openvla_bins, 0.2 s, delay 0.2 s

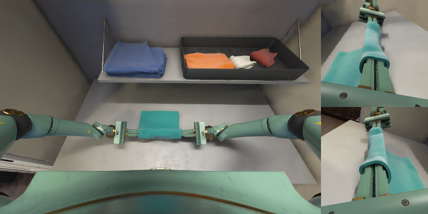R 108 140 613, -99 7 15, -6 -100 7, 5. L -110 138 611, 99 9 14, -8 99 -9, 4. Base. Head 0 56. Camera 675, 0 -56 -83

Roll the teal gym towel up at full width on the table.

128 137 130 114 134 129 16 128 137 130 113 122 127 0 128 128 128 128 128
